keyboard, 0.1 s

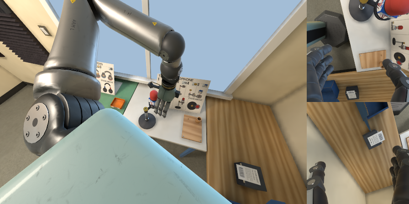R 638 346 -126, 0 100 0, -79 0 62, 126, tips 0 -75 145, 23 74 147, 0 74 147, -23 74 147. L 64 455 297, 1 100 -2, 49 1 87, 99, tips 0 59 145, 23 -57 147, 0 -58 147, -23 -58 147. Base. Head 38 55. Camera 819, 0 82 57, 100 0 0

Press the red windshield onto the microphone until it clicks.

esc
